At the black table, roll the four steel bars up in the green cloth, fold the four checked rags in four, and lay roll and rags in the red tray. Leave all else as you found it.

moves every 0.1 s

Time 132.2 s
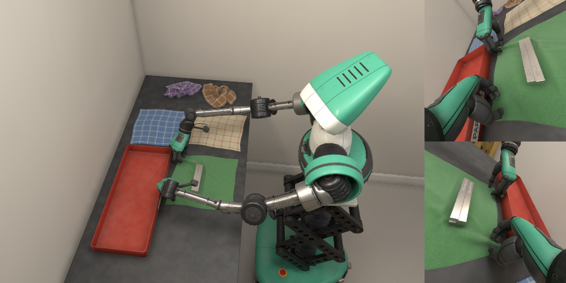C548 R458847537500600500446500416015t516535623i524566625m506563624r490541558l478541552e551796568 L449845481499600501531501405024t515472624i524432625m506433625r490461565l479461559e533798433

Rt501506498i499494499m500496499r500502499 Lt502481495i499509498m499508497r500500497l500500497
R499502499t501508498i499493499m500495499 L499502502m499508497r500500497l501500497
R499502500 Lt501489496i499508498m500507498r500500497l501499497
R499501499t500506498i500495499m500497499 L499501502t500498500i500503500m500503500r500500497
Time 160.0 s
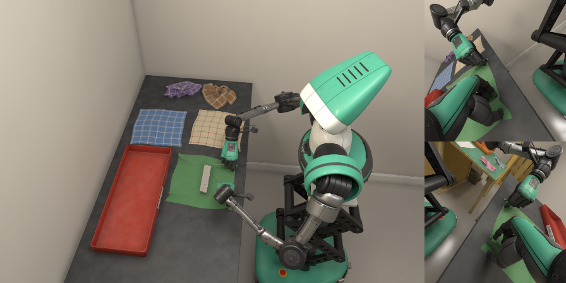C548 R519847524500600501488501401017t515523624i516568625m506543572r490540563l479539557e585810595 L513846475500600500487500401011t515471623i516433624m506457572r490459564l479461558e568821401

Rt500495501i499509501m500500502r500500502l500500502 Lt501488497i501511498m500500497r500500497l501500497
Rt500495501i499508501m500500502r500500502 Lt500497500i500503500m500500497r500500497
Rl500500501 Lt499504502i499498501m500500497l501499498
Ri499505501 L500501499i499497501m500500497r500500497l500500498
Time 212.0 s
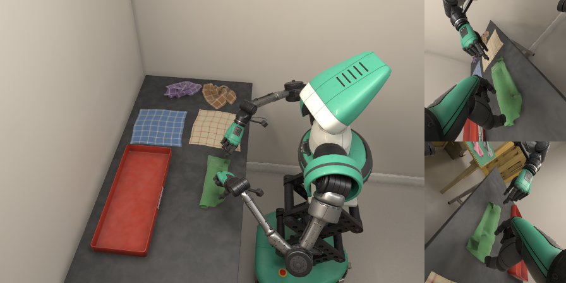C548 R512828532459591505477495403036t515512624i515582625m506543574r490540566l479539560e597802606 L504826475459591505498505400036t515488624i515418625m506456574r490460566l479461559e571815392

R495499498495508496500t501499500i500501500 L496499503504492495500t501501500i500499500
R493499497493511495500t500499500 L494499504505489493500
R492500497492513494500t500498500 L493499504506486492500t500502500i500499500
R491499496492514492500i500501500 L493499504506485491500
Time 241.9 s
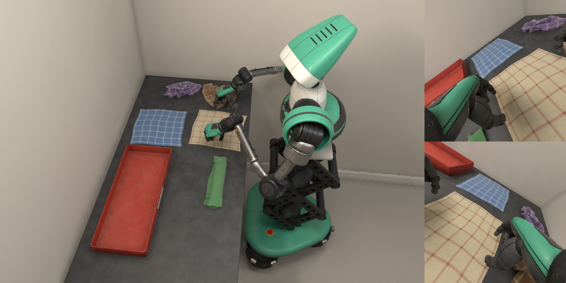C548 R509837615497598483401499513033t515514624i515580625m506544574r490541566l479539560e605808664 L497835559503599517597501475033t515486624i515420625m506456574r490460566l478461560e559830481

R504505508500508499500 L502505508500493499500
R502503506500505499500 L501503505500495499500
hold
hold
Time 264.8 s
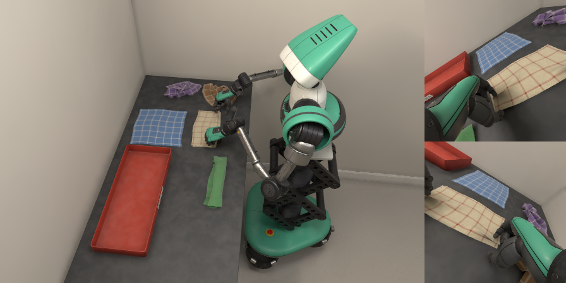C548 R507844615495598483401497513021t515522624i515572626m507543574r490540566l479539560e608809663 L496842560499598517599503487021t515478624i515428625m506457574r490460566l479461560e562830480

R503492499499500496500i500502500 L510489499500500496500i500498500
R500486498t500496500i500504500 L507485500t500504500i500496500
R496481498500499499500i500502500 L504481500i500498500
R493480497501497500500t501497500i500503500 L501480501499503499500t500503500i500497500
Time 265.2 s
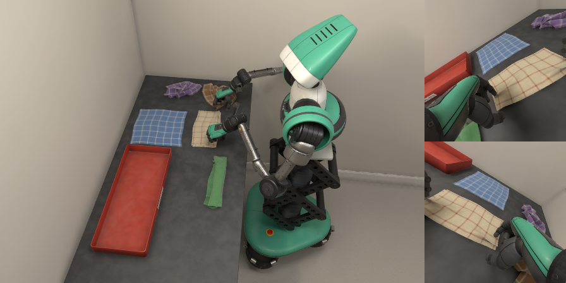C548 R507838614497598483401499512027t515518624i515576626m507543574r490540566l479539560e605809664 L499836560501598518599501487026t515482624i515424625m506457574r490460566l479461560e560830482

R491482497501494500500 L499482502499506500500
R489488497501489500500t500498500 L497488504499511501500
R487493497502484501500 L496493505499515501500
R487496497502481502500 L495497505498518501500
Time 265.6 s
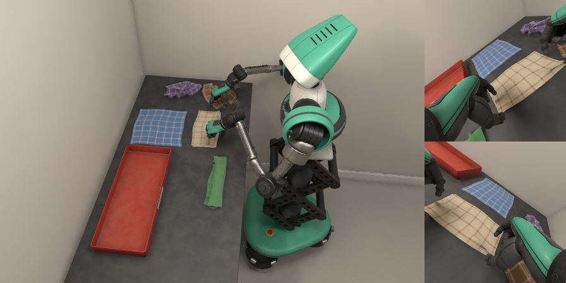C548 R503834613499599484400499499029t515516624i515577626m507543574r490540566l479539560e599807665 L498832561503599515597501474029t515483624i515423625m506457574r490460566l479461560e556828482

R487496496502481502500i500501500 L495497505498520502500t501501500
R486497496502481502500 L495497505498520502500
R486497496503480502500 L496497505499520502500t500501500
R487497496503480502500 L495498505499519502500
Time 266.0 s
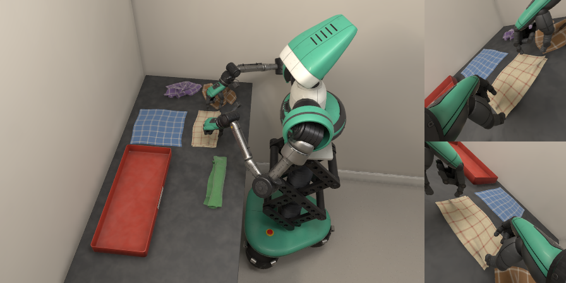C548 R497833612501599489405497468030t515516624i515578626m507543574r490540566l479539560e592806665 L496831563504599511584502446029t515484624i515423625m506457574r490460566l479461560e552825480

R487497496502481501500t500499500 L496498505499519502500t500501500i500499500
R487498497502481501500 L496498505498519502500
R486497497502481502500 L496497505498520502500
R487497496502480502500 L496498505498520502500
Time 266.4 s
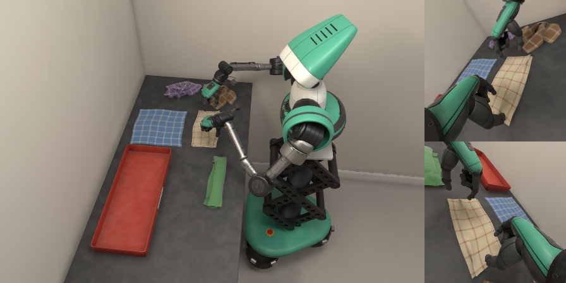C548 R492832611502600492417497444031t515515624i515578626m507543574r490540566l479539560e584806663 L495830565504600507566503425030t515485624i515422625m506457574r490460566l479461560e547822479

R487497496502480502500i500501500 L495498505499520502500
R487497496503480502500 L496498505499519502500
R487497497503481502500 L496497505499519502500
R487497497503481502500 L496497505498519502500
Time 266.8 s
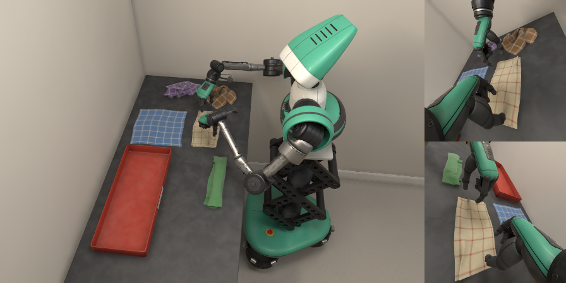C548 R486831609501600496435498424031t515515624i515579626m507543574r490540566l479539560e576805660 L493829567502600504544502410030t515485624i515422625m506457574r490460566l479461560e543819479

R487498496502481501500t500499500 L496497505498520501500t500501500i500499500
R487498496502481501500 L496498505498519501500
R488497497502482501500 L496498505499518501500
R491498498502486501500 L497499504499514502500
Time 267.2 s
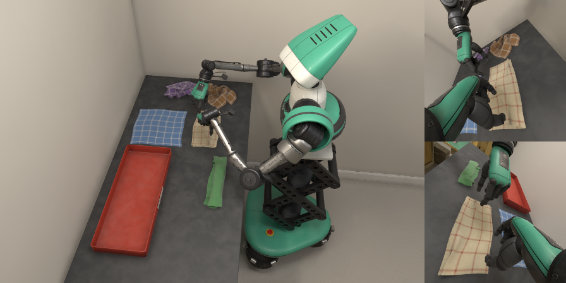C548 R481830608501600499457499410032t515514624i515579626m507543574r490540566l479539560e566804655 L491829569501600501519500402032t515485624i515421625m506457574r490460566l479461560e537815482

R494498498502491501500 L499499503499509501500
R498499499501496501500 L500499501
L500499500500502500500
R500500501500500500500
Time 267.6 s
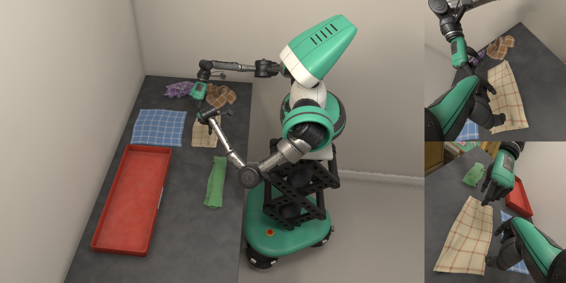C548 R480830608500600500462500407032t515514624i515579626m507543574r490540566l479539560e563803654 L491828569500600500513500401032t515485624i515421625m506457574r490460566l479461560e536814483

R500499500
hold
R502500499500499501500 L499500500
R505501499500499502500 L498500501
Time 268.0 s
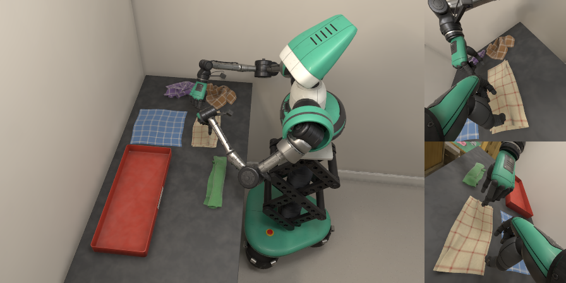C548 R481830608499600500463500407032t515514624i515579626m507543574r490540566l479539560e563803654 L490829569500600500513500401032t515485624i515421625m506457574r490460566l479461560e536814483

R511501498501498503500 L494500503500502500500
R518502496501496505500 L490501505500504500500
R523502494501494507500 L487502506500506500500
R528504493502494509500 L485503507500507500500
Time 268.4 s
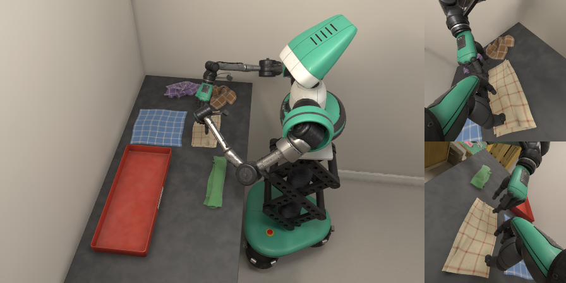C548 R487831606491600501468499405032t515514624i515579626m507543574r490540566l479539560e569805657 L486829571500600500507500400032t515486624i515421625m506457574r490460566l479461560e534812486

R530504493502493510500 L483504508500507500500
R530505492502493509500 L483504509500507500500
R526504490501493508500 L486504510500507501500
R520506487501494507500 L489505512501506501500
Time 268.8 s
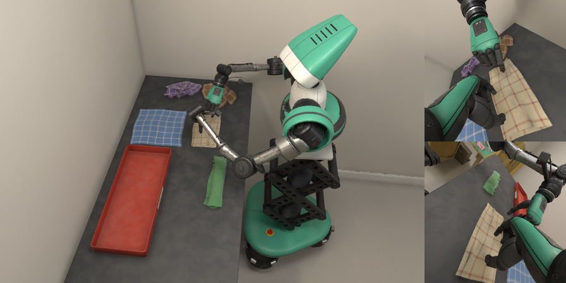C548 R498832602478598503478498403032t515514624i515579626m507543574r490540566l479539560e581805662 L480831575500600500497500400032t515486624i515421625m506457574r490460566l479461560e530809492

R513507485501495506500 L493507515501505501500
R506509483502496504500 L497509518500504500500
R502510481502496503500 L500509521500503500500
R500510480501496502500 L501510521500503500500
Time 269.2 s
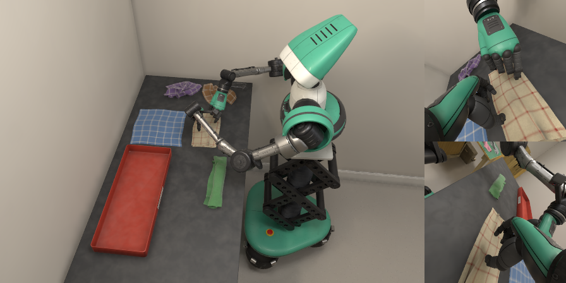C548 R500836596473596504483499401032t515514624i515579626m507543574r490540566l479539560e583807662 L479835583501600500492500400032t515486624i515421625m506457574r490460566l479461560e528807499

R500509481501497502500 L502510520500503501500
R500508482501497502500 L501508518500503501500
R500507486501498502500 L501506514
R500504490500498502500 L501504510500502500500
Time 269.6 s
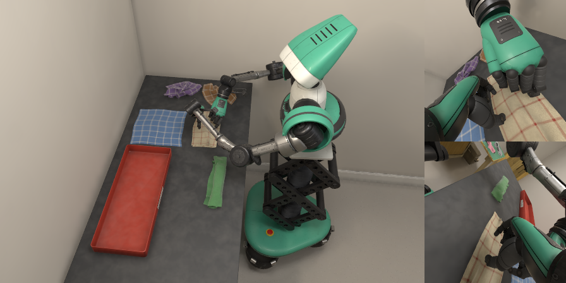C548 R500839589470595504487500401032t515514624i515579626m507543574r490540566l479539560e581810658 L479838589500600500488500401032t515486624i515421625m506457574r490460566l479461560e528806505

R500502495 L501503506
hold
hold
hold
R500502499 L500502500
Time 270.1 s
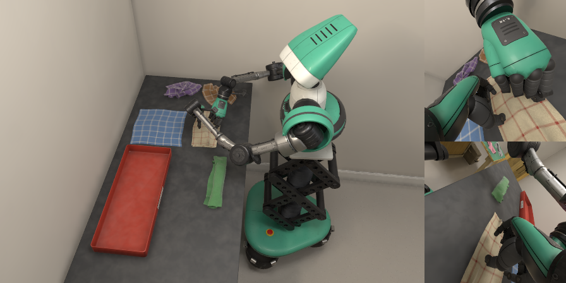C548 R500840588469595504488500401032t515514624i515579626m507543574r490540566l479539560e581811658 L479838590500600500487500401032t515486624i515421625m506457574r490460566l479461560e528805506

R500505499 L500504500
R501509499 L501508501
R500511500 L501511501
R500513500 L501513501
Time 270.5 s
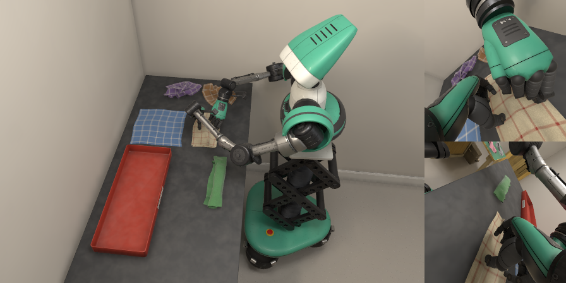C548 R500843588469595504488500401032t515514624i515579626m507543574r490540566l479539560e581811657 L479842590500600500487500401032t515486624i515421625m506457574r490460566l479461560e529806506

R500512500 L500512501
R501510499 L500510501
R500507499 L500507501
hold
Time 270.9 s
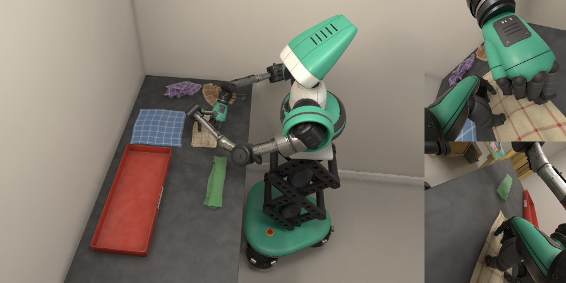C548 R500847588469595504488500401033t514514624i515579626m507543574r490540566l479539560e582812657 L479845591500600500487500401032t515486624i515421625m506457574r490460566l479461560e529807507

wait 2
Rt501503501i500499500 Lt500499500
Rt501506500i500495499 Lt500494500i500505500m500500499r500500499
Rt501512499i501489499m500500497r500500497l500500498 Lt501489499i501510499m500500497r500500497l500500497
Rt502516498i502486498 Lt501487498i501513498l501500497
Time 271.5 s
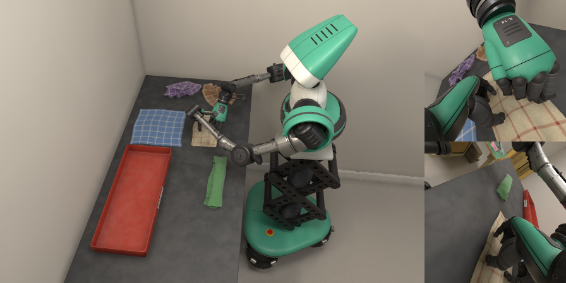C548 R500847588469595504488500401026t514517624i515573625m507543573r490540565l479539559e582812657 L479845591500600500487500401025t515481624i515425625m506457573r490460565l479461559e529807507

Rt502515498i501488498m500500497r500500497l501500497 Lt501489498i501511498m500500497r500500497
Rt502508499i500493499m500500497r500500497l501501497 Lt500495500i500505500m500500497r500500497l501499498
Rt501502500i499498500l501500498 Li500501501l500500498
Rt501498501i500503501m500500499r499500500l501500500 Lt500502501i500498501m500500499r499500500l500500499
